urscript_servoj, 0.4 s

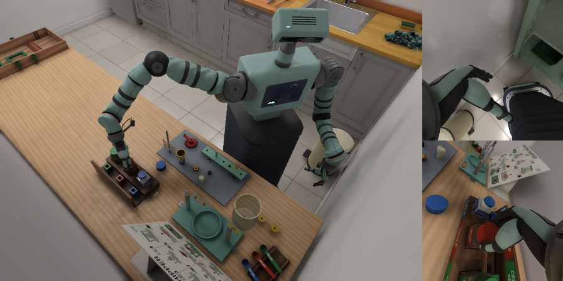R joints 46 127 -118 81 10 59 48, 131 -700 976, -1 0 -100, 100 9 -1, 40, tips 12 12 105, 18 65 106, 3 64 106. L joints 2 15 -17 112 63 -123 99, 308 154 755, -48 -43 -77, -69 -35 63, 81, tips 13 10 103, 18 -89 104, 3 -90 105. Torso joints 285. Base. Camera 813 -553 1896, -60 19 -78, 28 96 2
servoj([0.8101, 2.2201, -2.0655, 1.4159, 0.1806, 1.0226, 0.8387]) # right
rq_move(128) # right
set_thumb([0.012, 0.012, 0.105]) # right
set_index([0.018, 0.065, 0.106]) # right
set_middle([0.003, 0.064, 0.106]) # right
servoj([0.0416, 0.2633, -0.3017, 1.9464, 1.0983, -2.1433, 1.7323]) # left
rq_move(0) # left
set_thumb([0.013, 0.010, 0.103]) # left
set_index([0.018, -0.089, 0.104]) # left
set_middle([0.003, -0.090, 0.105]) # left
set_torso([0.285])
set_base([0.000, 0.000, 0.0000])

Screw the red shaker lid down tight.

servoj([0.8082, 2.0041, -2.0953, 1.0366, -0.2402, 1.6613, 0.2413]) # right
rq_move(90) # right
set_thumb([0.012, 0.007, 0.105]) # right
set_index([0.018, 0.071, 0.106]) # right
set_middle([0.003, 0.071, 0.105]) # right
set_middle([0.003, -0.089, 0.105]) # left
set_base([0.000, 0.000, -0.0001])
